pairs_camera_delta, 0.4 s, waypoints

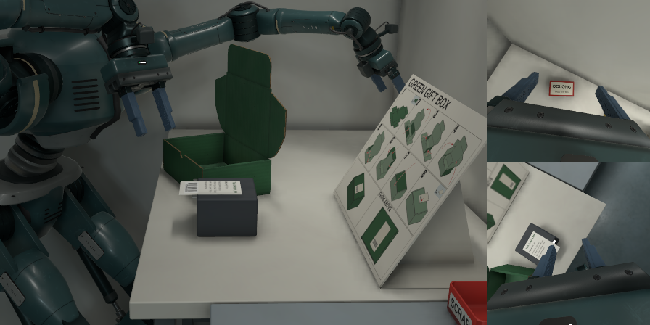R -153 -63 1101, 33 94 -7, -70 20 -68, 50. L 381 -183 1640, 53 74 42, 30 30 -91, 110. Base. Camera 487, 2 -95 -30

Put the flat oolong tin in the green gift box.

R: position x=+0 y=+0 z=+0 | L: position x=-11 y=+109 z=+35 rotation rx=+0.1 ry=-8.4 rz=-2.8 | base forward=+0 left=+0 turn_left=+0.0
